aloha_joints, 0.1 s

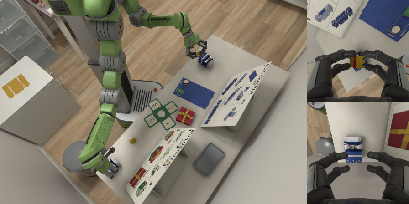R joints 91 23 16 66 131 133 71, 71 -705 106, 0 0 -100, 85 -52 0, 40, tips 18 -28 130, 18 28 130, -18 28 130, -18 -28 130. L joints -23 -26 44 95 29 -95 60, 493 16 157, 51 -23 -83, -86 -20 -47, 14, tips 18 19 129, 18 -11 127, -18 -26 130, -18 25 130. Torso joints 788. Base. Camera 424 -816 1183, -15 42 -90, 98 15 -9
[-0.406, -0.446, 0.775, 1.658, 0.513, -1.665, 1.053, 0.11, 0.018, 0.019, 0.129, 0.018, -0.011, 0.127, -0.018, -0.026, 0.130, -0.018, 0.025, 0.130, 1.590, 0.410, 0.280, 1.144, 2.290, 2.319, 1.243, 0.31, 0.018, -0.028, 0.130, 0.018, 0.028, 0.130, -0.018, 0.028, 0.130, -0.018, -0.028, 0.130, 0.788, 0.000, 0.000, 0.000]

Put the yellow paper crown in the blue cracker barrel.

[-0.443, -0.442, 0.760, 1.632, 0.537, -1.650, 1.033, 0.11, 0.018, 0.019, 0.129, 0.018, -0.011, 0.127, -0.018, -0.017, 0.128, -0.018, 0.017, 0.128, 1.590, 0.410, 0.280, 1.144, 2.290, 2.319, 1.243, 0.32, 0.018, -0.028, 0.130, 0.018, 0.028, 0.130, -0.018, 0.029, 0.131, -0.018, -0.028, 0.130, 0.788, 0.000, 0.000, 0.000]
